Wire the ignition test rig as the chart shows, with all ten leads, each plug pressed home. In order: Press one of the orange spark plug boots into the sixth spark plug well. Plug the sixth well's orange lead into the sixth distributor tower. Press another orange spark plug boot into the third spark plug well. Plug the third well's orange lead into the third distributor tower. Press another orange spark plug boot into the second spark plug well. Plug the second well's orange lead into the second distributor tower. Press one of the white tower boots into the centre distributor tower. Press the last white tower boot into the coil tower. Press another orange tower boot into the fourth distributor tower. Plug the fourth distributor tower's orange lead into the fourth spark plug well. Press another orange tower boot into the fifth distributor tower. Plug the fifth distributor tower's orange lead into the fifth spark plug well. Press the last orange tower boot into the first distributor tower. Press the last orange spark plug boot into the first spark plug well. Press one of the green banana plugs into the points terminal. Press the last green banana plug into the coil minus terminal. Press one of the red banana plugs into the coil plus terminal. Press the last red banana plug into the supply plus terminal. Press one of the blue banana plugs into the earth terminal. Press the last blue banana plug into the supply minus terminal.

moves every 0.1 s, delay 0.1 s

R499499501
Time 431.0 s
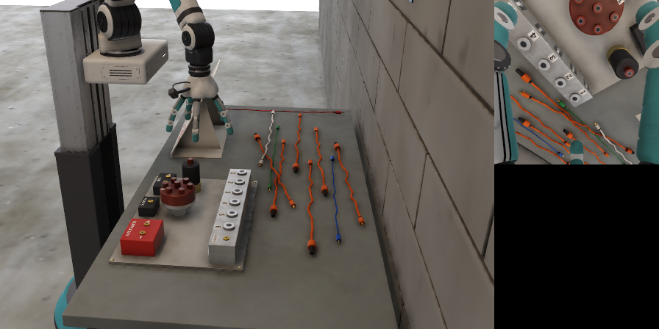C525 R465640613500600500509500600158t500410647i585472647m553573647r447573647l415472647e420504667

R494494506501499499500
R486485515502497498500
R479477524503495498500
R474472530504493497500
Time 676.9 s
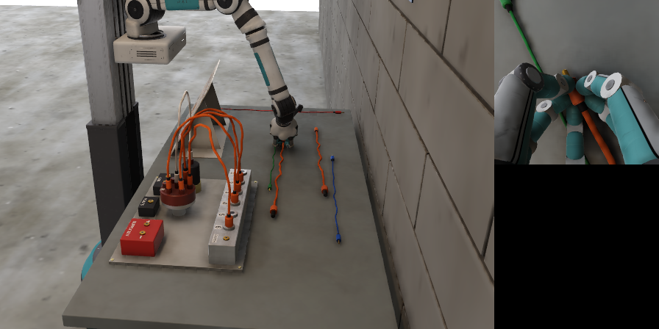C525 R533706744506579561493561421015t500483644i512497646m510510644r490511644l488496646e482568726

Rt500516491i466511470r523478476l533513471
hold
hold
R499496500m478477476l533514470
R499491500
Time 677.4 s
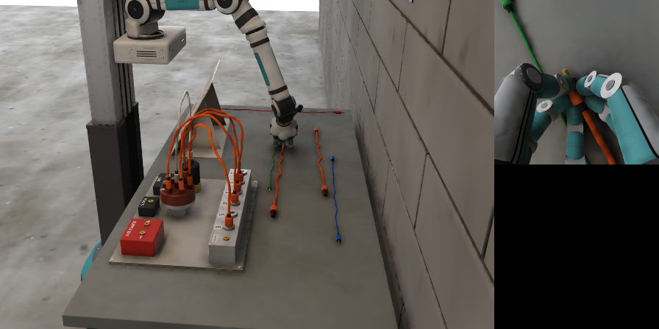C525 R533706744506579561493561421015t500484644i512497646m510511644r490511644l488496646e482568726

R499485500
R499481500t500515491i466511469m478478477r523478476
R499476500
R499474500
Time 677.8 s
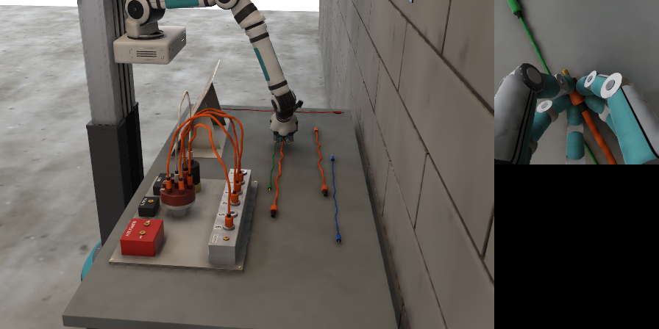C525 R532701744506579561493561421015t500484644i512497646m510511644r490511644l488497646e481563727

R499482500
hold
R499499500
Rt500514492m477479477r524479476l533514470
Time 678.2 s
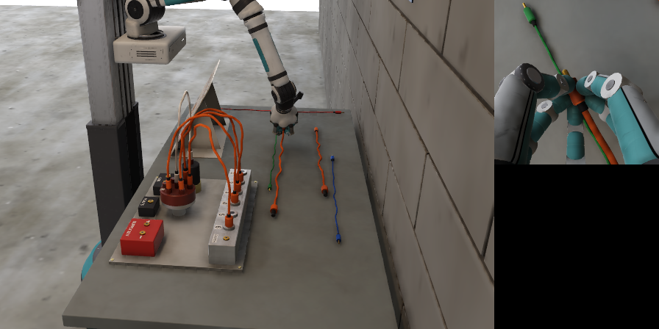C525 R532694744506579561493561421015t500484644i512497646m510511644r490511644l488497646e480557727

R499497499t500512493i468510472m478480479r523480478l530514473
R498483495500498497500t500510495i470509475m479482482r521482481l528513477
R498468489499496494500t500509495i472509476m480484483r520484482l526513478
R497458479497492491500t500507496i473509478m481485484r520485483l525512479
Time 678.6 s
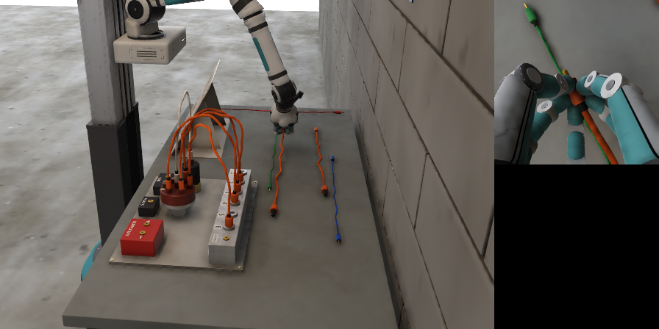C525 R532691744506579561495561421015t500483644i512497646m510511644r490512644l488497646e479555727

R495456472496489489500t500507497i474508479m481485485r520486484
R495456468495487487500t500506497m482486485r519486485l525512480
R495458467494487487500t500505498i474508480m482486486l524512481
R496458467494487488500r519487486
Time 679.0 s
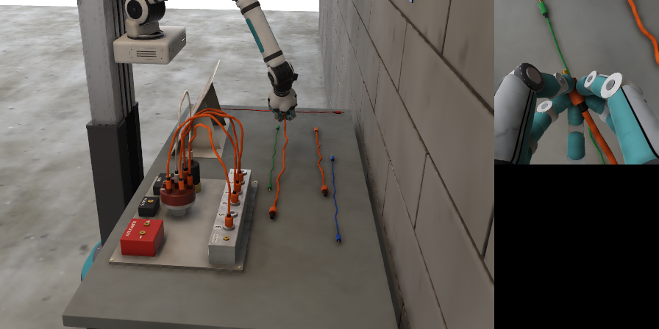C525 R531671730511581557520554418016t500483644i512497646m510511644r490512644l488497646e468537724

R496459468494487488500i475508480
R496460469493487488500t500505498m482487487
R495460469492488489500l523512482
R495460469491488489500
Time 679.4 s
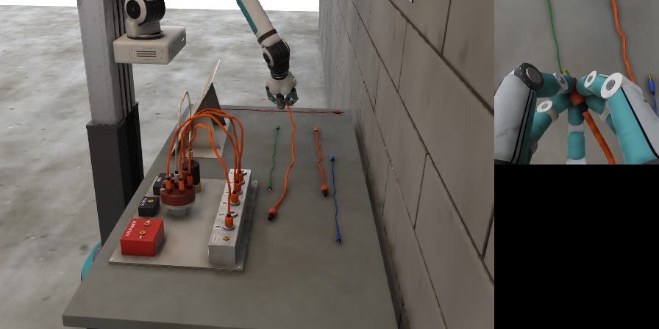C525 R530653716516584551544540420016t500483644i512497646m510512644r490512644l488497646e459526723

R495461470491487489500
R496462470491487490500t500504498i475508481
R496462470491487490500
R496462470490487490500
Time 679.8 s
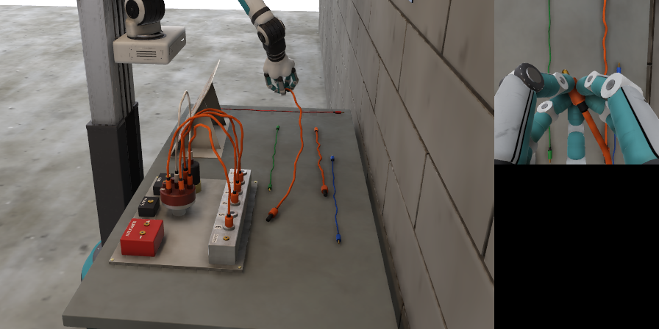C525 R528637703521588543564521426016t500483644i512497646m510512645r490512644l488497646e450518724

R495462470489487491500
R495462470489488492500
R495462471489487492500
R494463471488487492500
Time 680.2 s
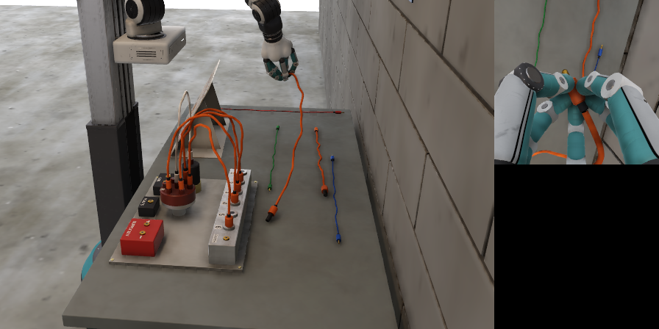C525 R527623691525590535577503436016t500483644i512497646m510512644r490512644l488497646e445513725

R494462471488487493500
R492461471488488493500
R490462471487488494500
R488461470486487495500
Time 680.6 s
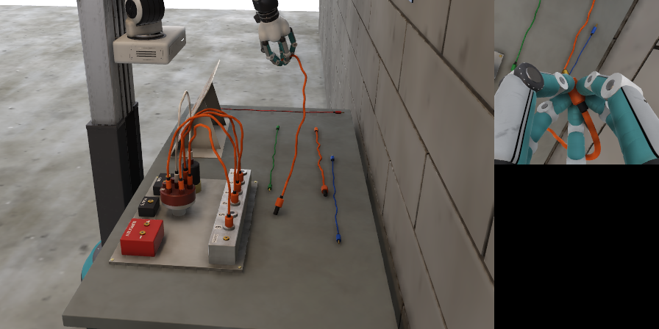C525 R525607678530592525587484453016t500483644i512497646m510512645r490512644l488497646e438509727

R487461471486487496500
R484461471486487496500
R480460472486488497500t500503499i476509481
R475460473487488498500
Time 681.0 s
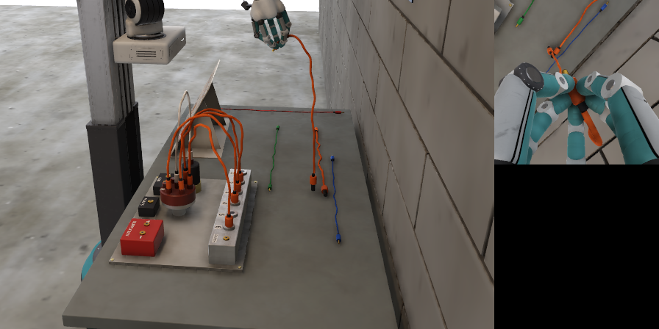C525 R518588662533594510593470478016t500483644i512497646m510512645r490512645l487497646e430504730

R470462475487488500500
R463466479487489501500
R457472485488490502500
R451480493491490504500
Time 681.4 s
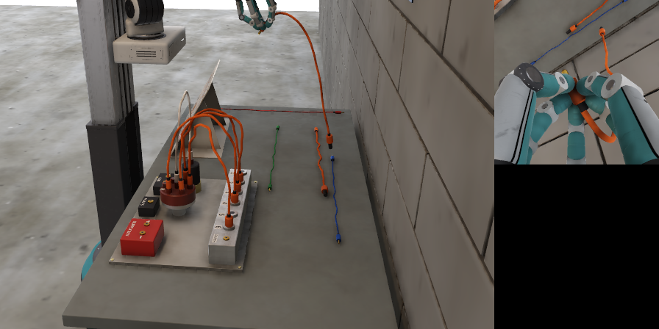C525 R507575653533594499594467498016t500483644i512497646m510512645r490512645l488497646e424501733

R448487500493489507500m481487486r520487485l523512482
R447496507495489508500
R447503513497489509500
R448507516499488509500
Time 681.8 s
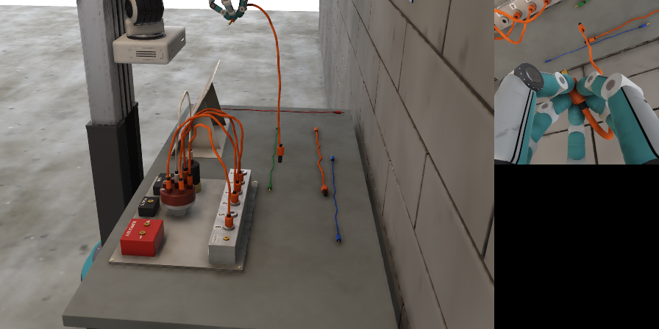C525 R485569651526596493595476517016t500483644i512497646m510512645r491513645l488497646e415497741

R449509517499488509500
R451510517500489509500
R454509517501490508500
R457509515501491507500
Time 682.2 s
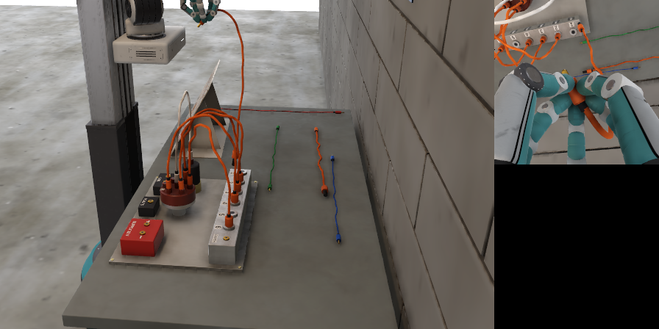C525 R463573658514599494593488534016t500483644i512497646m510512645r491513645l488498646e408494751

R461508514501492507500
R466507512502493506500
R470506510502494505500
R474505508502495505500
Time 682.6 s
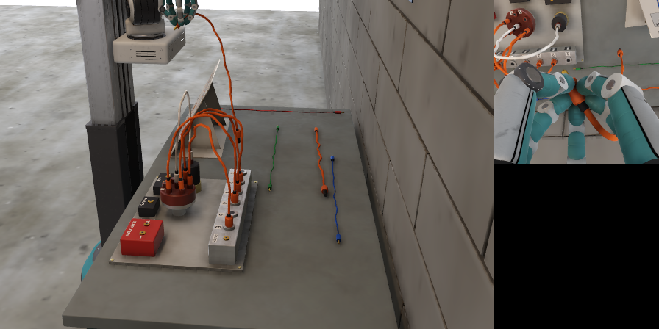C525 R446576664506600497589496545016t500483644i512497646m510512645r491513645l488498646e404493758

R478504507501496504500
R482504505501498503500
R485505503
R491519499501500501500
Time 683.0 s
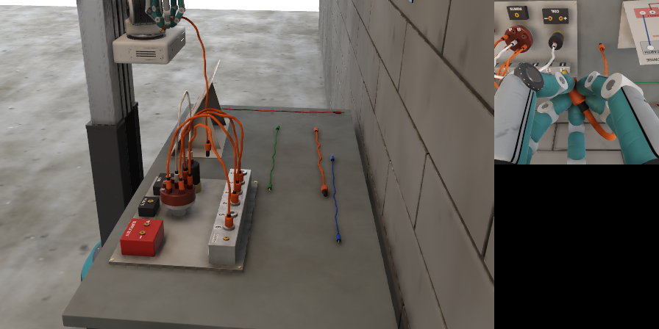C525 R435579667500600499586500551016t500483644i512497646m510512645r491513645l488498646e402493761

R496536495501500500500i476510481m480487486l522512482
R497546489502501497500
R496548483502503494500
R491548480503505490500
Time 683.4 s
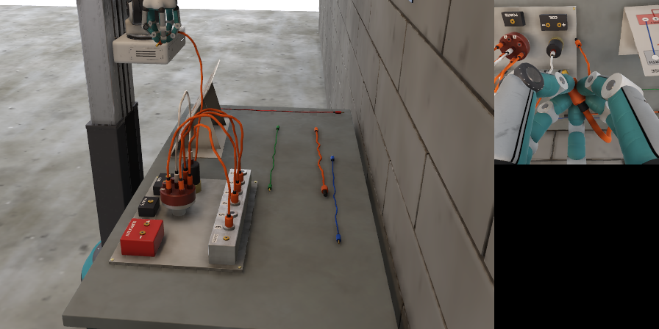C525 R432595664503600502587497550017t500483644i512498646m510512645r491513645l488498646e405494751

R488546480504507486500
R482544479504508484500
R478542478504508484500
R475540477504508484500
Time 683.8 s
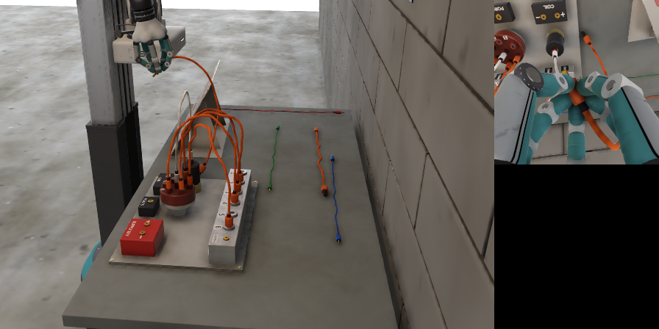C525 R427615655523597507589476540017t500483644i512498646m510512645r491513645l488498646e404498733

R472538477504508484500
R470537477504508484500
R470536478504508484500
R471536477504508484500
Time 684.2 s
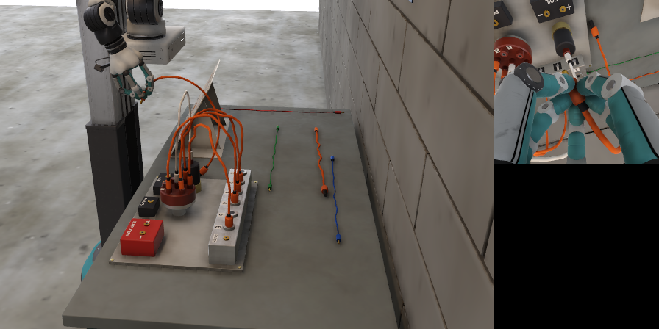C525 R417629646544590510585456529016t500483644i512498646m510512645r491513645l488498646e398506716

R474534478504508486500
R485522487503505491500
R496507497
hold
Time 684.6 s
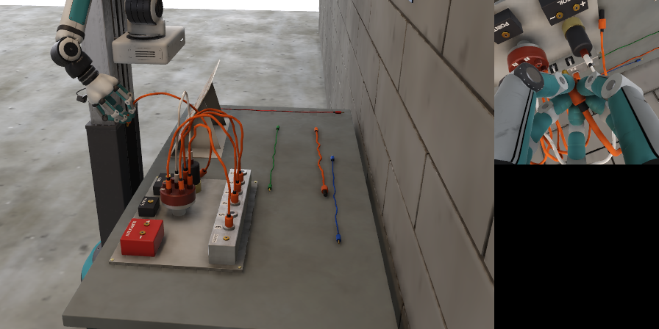C525 R407643637562578510576438517016t500483644i512498646m510512645r491513645l488498646e386521700

hold
hold
hold
R501499500
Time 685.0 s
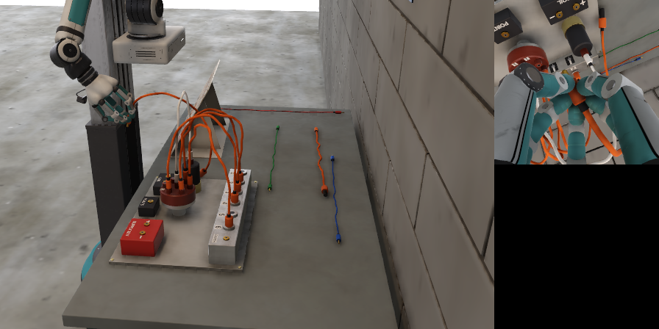C525 R407643637561578509577438517016t500483644i512498646m510512645r491513645l488498646e386520700

R502499501
R502499501
R502499501
hold
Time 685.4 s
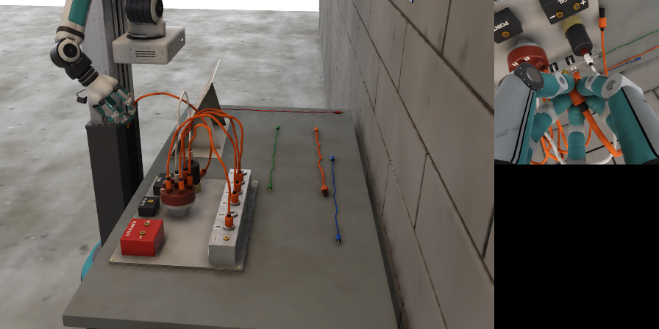C525 R408643637561578509577438517016t500483644i512498646m510512645r491513645l488498646e387520700

hold
R495516488502503493500
R492532474504506487500
R498539467504507486500t500502499i477511481m480487485l522513482
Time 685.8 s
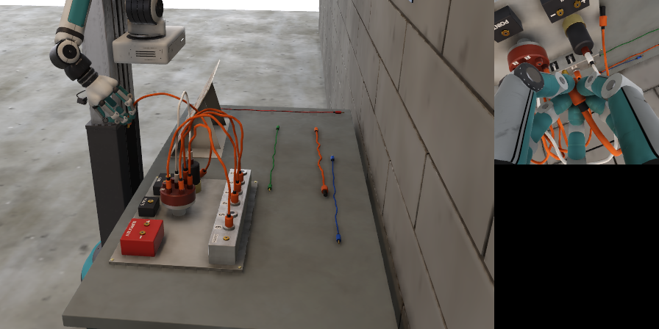C525 R407647634566574509573433513016t500483644i512498646m510512645r491513645l488498646e382530693

R511535466503506488500
R526530469502504493500
R536525473r519486484
R543521479
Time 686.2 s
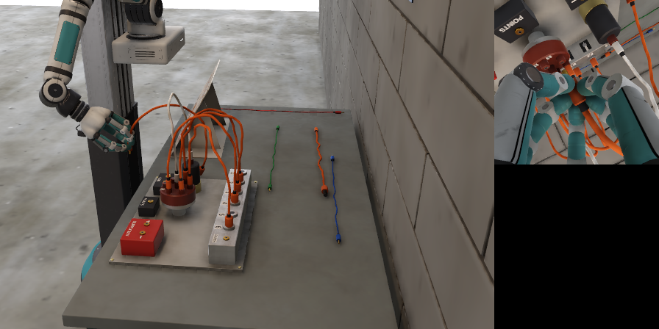C525 R413661619577564508563423505017t500483644i512498646m510512645r491513645l487498646e383549682

R547519485499501500500
R547515492
R545511500
R537508503
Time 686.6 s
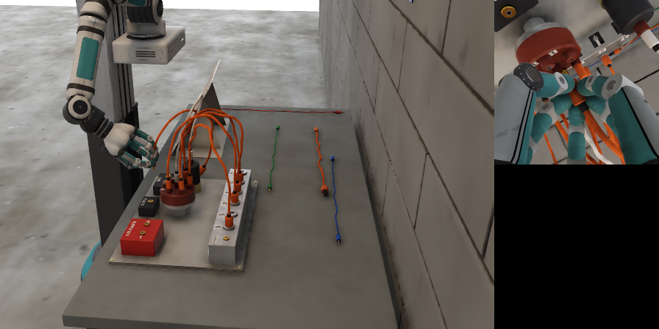C525 R432669613577564507563423506017t500483644i512498646m510512645r491513644l487498646e394555678

R527506503
R515502502
R505500502
hold
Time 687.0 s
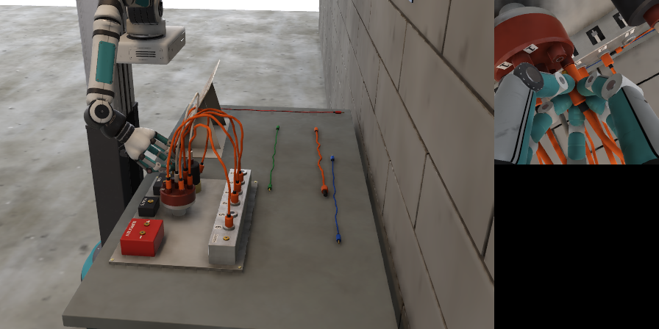C525 R442671614577564507564423506017t500483644i512498646m510512645r491513644l487498646e398555678

hold
hold
hold
hold
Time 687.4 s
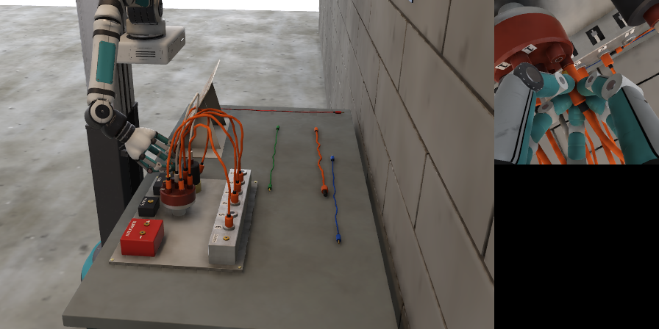C525 R442671614577564507564423506017t500483644i512498646m510512645r491513644l487498646e398555678

hold
R500499502
hold
hold
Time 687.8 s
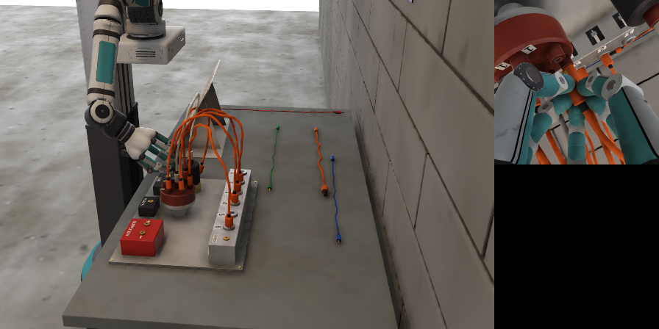C525 R442671615577564507564423506017t500483644i512498646m510512645r491513644l487498646e398555678

hold
R500502501501501501500t500507497i469512471m473475470r526474470l531514472
R499505501t500511495i465513466m472472465r527471465l534515467
R500506501501501501500i465514465m472472465r527471464l535515466
R500504501m474476471r526474469
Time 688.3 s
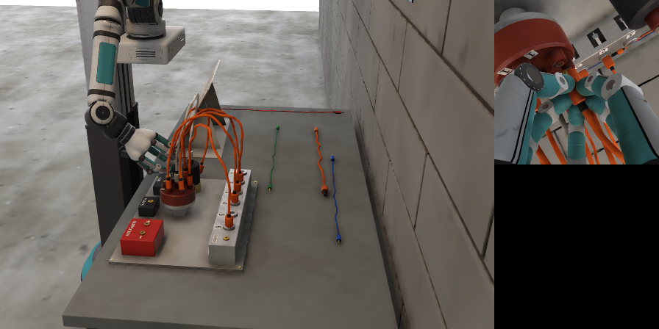C525 R442673614576565507564424504015t500483644i512497646m510511644r491511644l488498646e398556677

R500503501i465514464r525476470
R500504501m473477471
R500504501r526475470
R500503501l535516465
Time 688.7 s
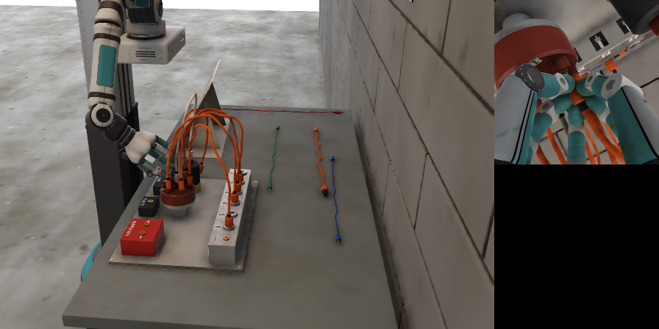C525 R442675614576565507565424504015t500483644i512497646m510511644r491512644l488498646e398557677

R501504501
R501506501i465514464
R501508501t500510495
R502508501r525475470l535515465
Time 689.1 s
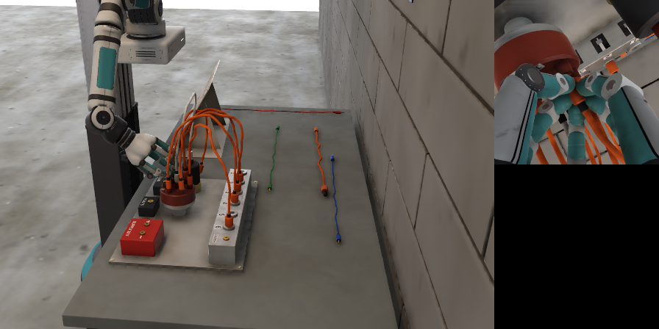C525 R442676614576565507564424504015t500484644i512498646m510511644r491512644l488498646e398558677

R502509502
R502510502r526475470
R502509502t500508496
Rt500520486i465509469m479472474r520472474l535507469
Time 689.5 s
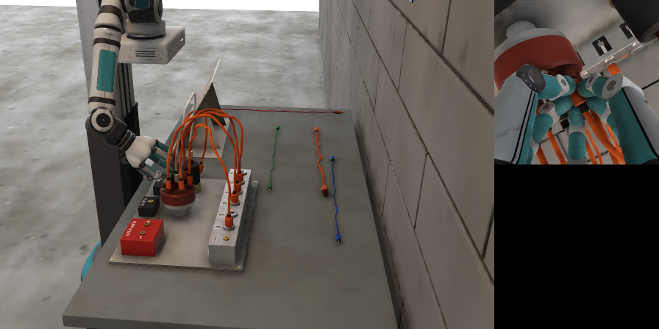C525 R442678614576564507564423504015t500485644i512499645m510513644r491513644l488499645e398560676

Rm479472473
Rl535508469
Rt500515490i472507478m482479482r517478482l528507478
R501502501t500505497i489503494m493492495r506492495l511503494
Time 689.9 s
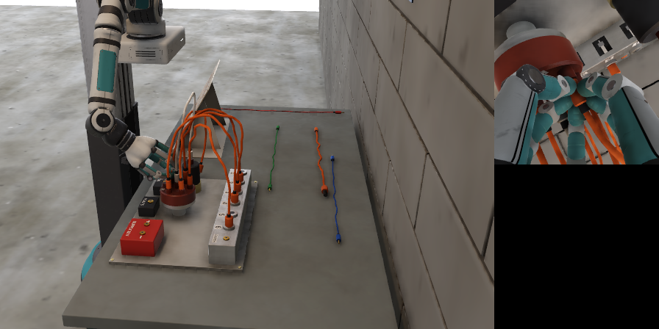C525 R442678614576564507564424504015t500485643i512498646m511512644r490513644l488499646e398560676

R500498501t500499500i501500500m499500500r501500500l500499500
R500498501m500501500r500501500
R499498501t500499500l500500499
R496495501t500499500i500500499m500500499r500500499l500500499
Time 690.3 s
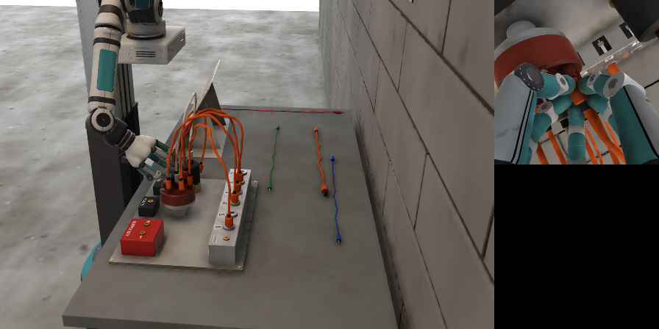C525 R442678614576565507565424503019t500484644i515498647m512513645r489514645l486498646e398560676

R492491500t500497500i501499499m501502499r499502499l498500499
R487487500i502499499r498502499l497500499
R483484499t500499500m501502500r498502500
R479482499t500499501i504498501m501502501r499502501l496498501
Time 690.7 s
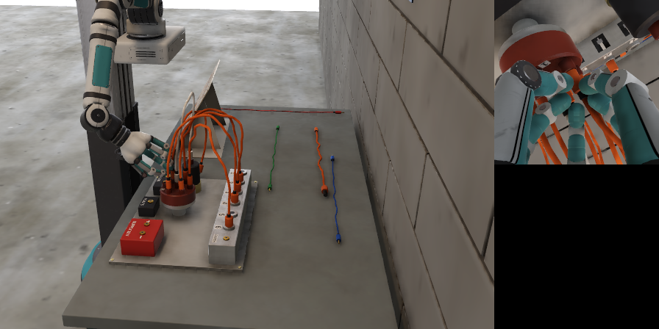C525 R437674614576565507565424503023t500481644i515497645m513515644r488516644l485498645e396557677

R479481499t500498502i507497501m500503502r499502502l493496501
R486487500t500497502i506497501m500503502r499502502l494496501
Rt500497502i504497501
Rm500502501r499501501l498498501
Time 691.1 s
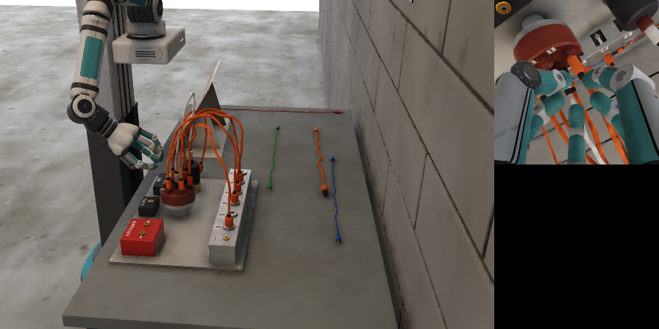C525 R430668613576565506565424503028t500478646i521494646m514518646r487518646l479494646e392553679

Ri501499500
Rt500499500
hold
R498494502501502500500t500497500i503499500m502502500r498503500l497499500
R493486502502505500500t500493500i506498500m504505500r496505500l494498500
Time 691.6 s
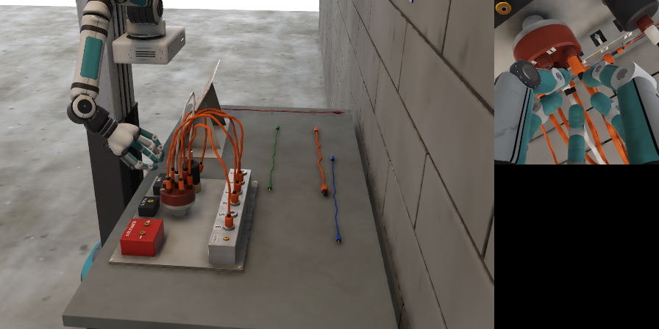C525 R430668613576565507565424503031t500477646i523493646m514519647r486519647l477493647e392553679

R490483503505509499500t500493500i506498500m504506500r496506500l494498500
R491487505509512498500m503504500
R492493506512513498500
R493495507513514498500
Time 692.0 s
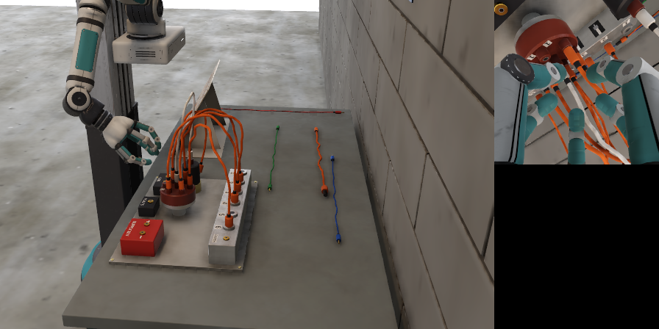C525 R427663614577563502563423489044t500469646i528491646m517524647r482524647l472491647e389548681

R494495507513514498500
R494496508512514498500
R494496508512513498500
R493497508513513498500
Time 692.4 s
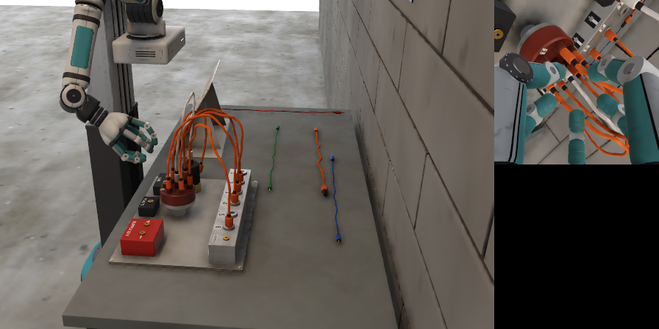C525 R423661617579561497554427459046t500469646i529491646m518525647r482525647l471491647e386544684

R493497508513513498500
R493497508513514497500
R494497508513514497500
R494498508512513497500
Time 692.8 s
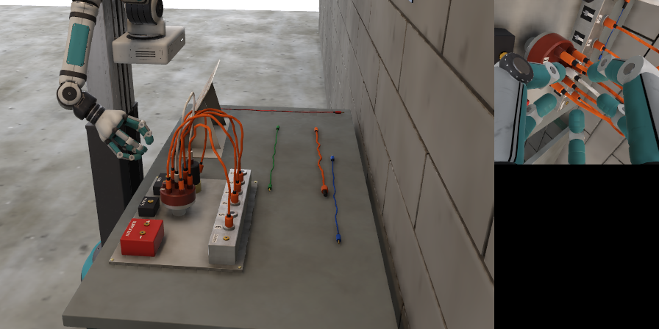C525 R421660620580559493543434438046t500469646i529491646m518525647r482525647l471491647e384542685

R494498508512513497500
R494497508513513497500
R494497508513513497500
R494498509513513497500
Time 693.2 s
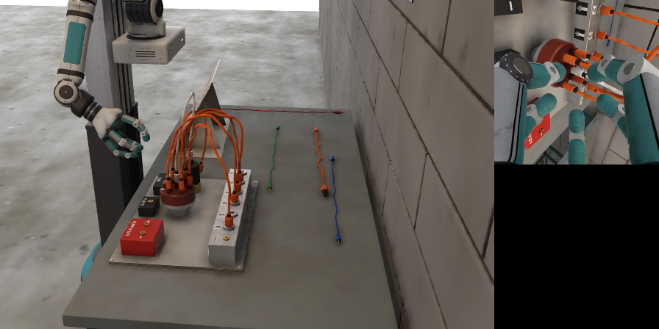C525 R418659623581557488526446420046t500469646i529491646m518525647r482525647l471491647e382539687

R494498509513513496500
R495498509513513496500
R496497509513513496500
R496498510513512496500
